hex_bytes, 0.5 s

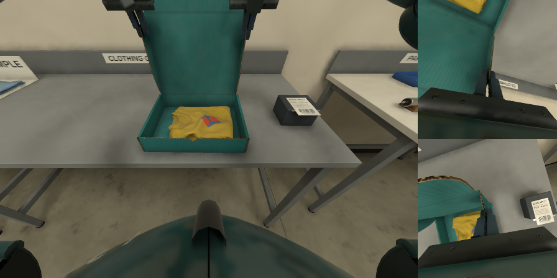R 107 81 516, 3 89 45, 100 -1 -5, 2. L -194 77 524, -6 84 54, -99 0 -12, 6. Base. Head 0 45. Camera 363, 0 71 71, 100 0 0

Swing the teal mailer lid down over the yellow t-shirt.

7528137E18058D6808FF58A781D7B881D7A27EAF79800800800800800
